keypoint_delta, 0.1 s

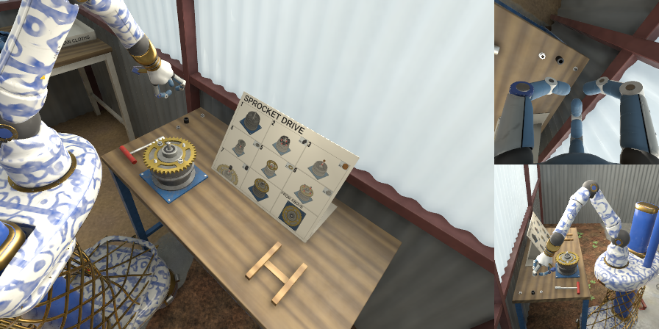R -239 588 946, 27 87 42, 58 -49 65, 23, tips 0 -19 132, 17 9 132, -17 9 132. Base. Camera 756, 5 72 69, 100 -7 0

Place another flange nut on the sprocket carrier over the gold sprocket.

R539528529494504486492514481t500500500i500499500m500500500 B500500500
